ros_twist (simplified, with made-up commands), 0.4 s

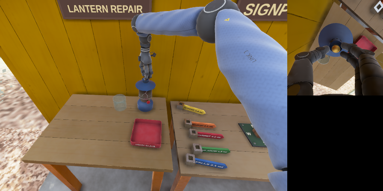R 975 64 316, 0 0 -100, -85 -52 0, 33, tips 0 -28 176, 15 27 178, -15 27 178. Camera 145 5 802, 77 7 -63, 8 -100 0

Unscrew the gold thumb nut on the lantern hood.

twist: {linear: {x: 0.000, y: -0.003, z: 0.001}, angular: {x: -0.01, y: -0.01, z: -1.90}}
gripper: {position: 0.033}
thumb: {thumb_x: 0.000, thumb_y: 0.000, thumb_z: 0.000}
index: {index_x: 0.000, index_y: 0.000, index_z: 0.000}
middle: {middle_x: 0.000, middle_y: 0.000, middle_z: 0.000}
